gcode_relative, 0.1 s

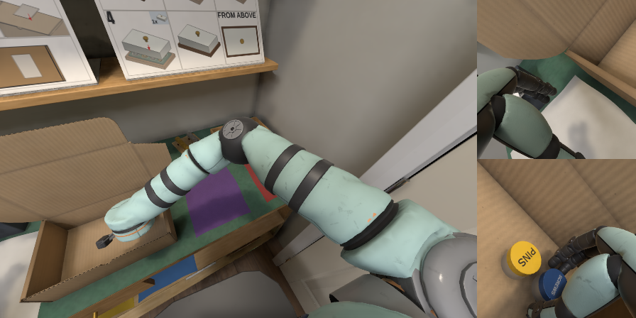R 442 153 18, 0 0 -100, 99 14 0, 43, tips 12 11 105, 18 66 106, 3 67 105. L 346 441 119, 0 0 -100, -100 0 0, 81, tips 13 10 103, 18 -89 104, 3 -89 105. Base. Head -20 40. Camera 150 -26 544, 61 -27 -74, -34 -94 5

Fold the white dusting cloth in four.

T1 G91 G1 X0.0 Y0.0 Z0.0 A0.0 B0.0 C0.0 S46.4
T1 M100 (index) -1.0 0.1 0.0
